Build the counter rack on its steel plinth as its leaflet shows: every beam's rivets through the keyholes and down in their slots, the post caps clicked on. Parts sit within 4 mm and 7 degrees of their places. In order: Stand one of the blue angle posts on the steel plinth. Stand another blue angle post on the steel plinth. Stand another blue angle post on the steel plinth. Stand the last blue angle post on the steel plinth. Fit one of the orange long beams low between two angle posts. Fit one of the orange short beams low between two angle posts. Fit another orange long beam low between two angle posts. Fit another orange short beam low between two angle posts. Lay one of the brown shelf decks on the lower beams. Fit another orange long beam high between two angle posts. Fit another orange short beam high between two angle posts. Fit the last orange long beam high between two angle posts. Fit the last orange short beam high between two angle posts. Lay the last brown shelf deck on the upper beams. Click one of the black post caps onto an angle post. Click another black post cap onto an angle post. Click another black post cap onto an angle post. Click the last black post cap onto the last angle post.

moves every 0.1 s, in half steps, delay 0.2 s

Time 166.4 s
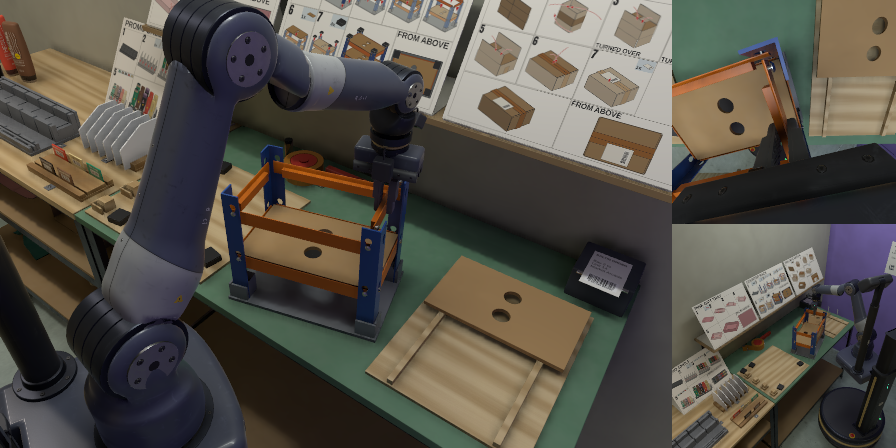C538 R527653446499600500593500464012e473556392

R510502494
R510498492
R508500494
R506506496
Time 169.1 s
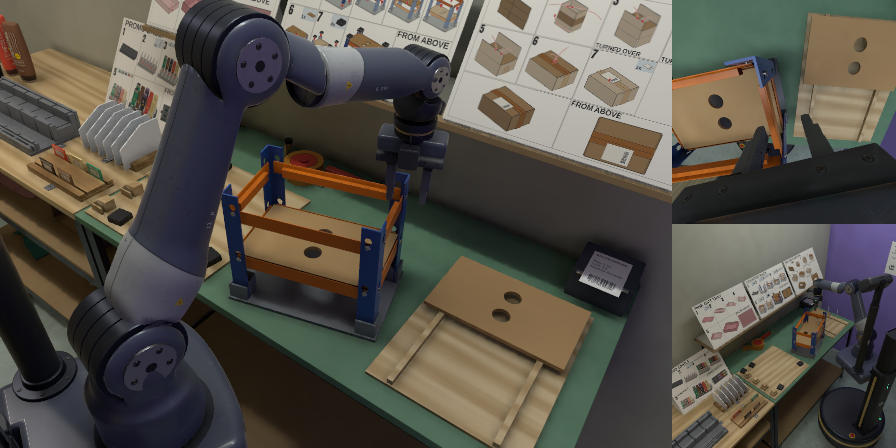C538 R538644444500600500597500476046e478558391

R560548490500464500500
R560552488500464500500
R558554490500464498500
R558556490500464498500
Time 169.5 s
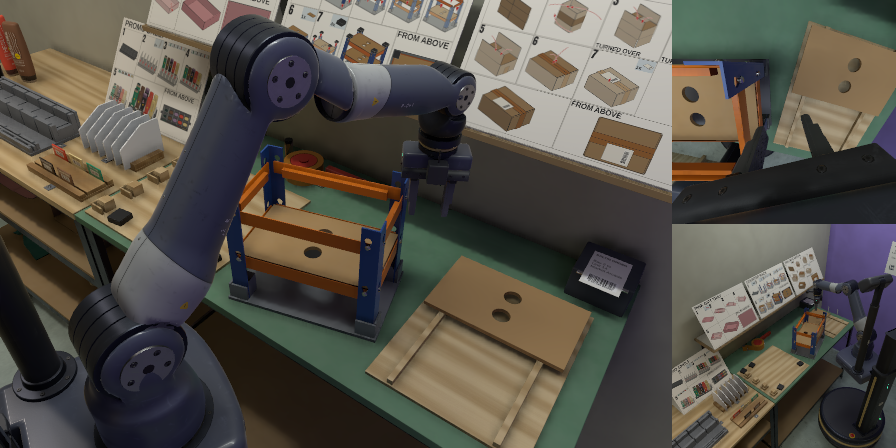C538 R549653442499600499600501500046e488565395

R558558490500462500500
R556558490502462500500
R556558490502464498500
R556556490500464498500
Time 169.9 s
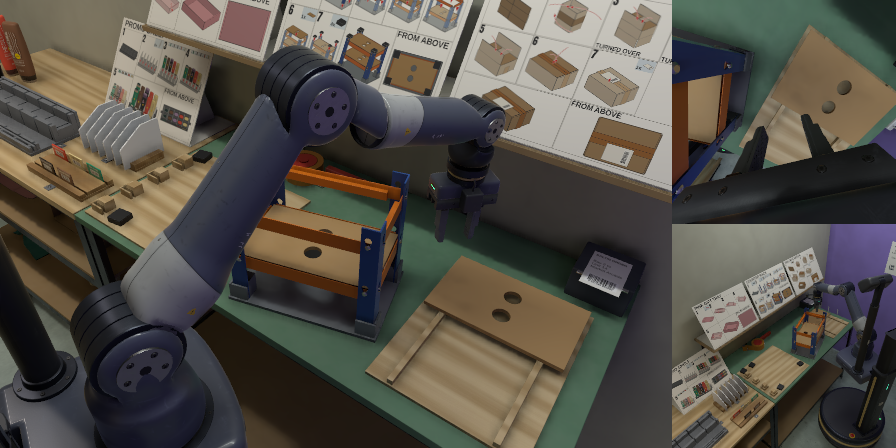C538 R563665440499600499596501528046e499576398

R556558490500462500500
R558558492500462500500
R556558492500464498500
R556558490500464498500
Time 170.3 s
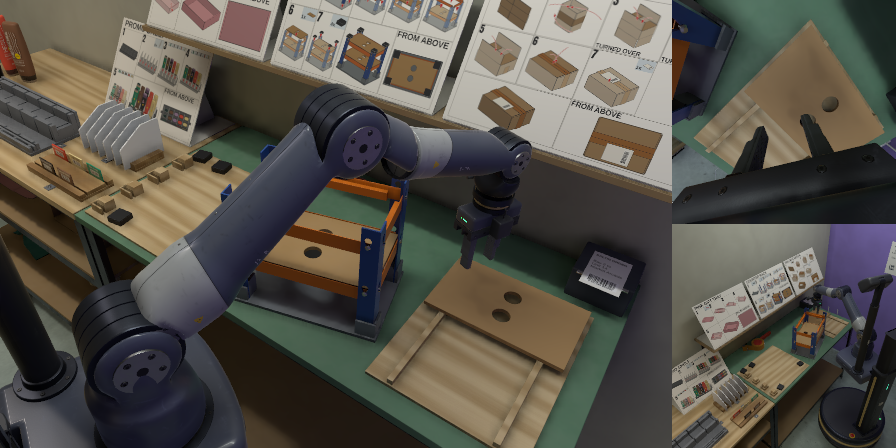C538 R575679438499600499584502554046e509590399

R552554490502466500500
R546546492502470500500
R534534493500478498500
R520522497500486498500
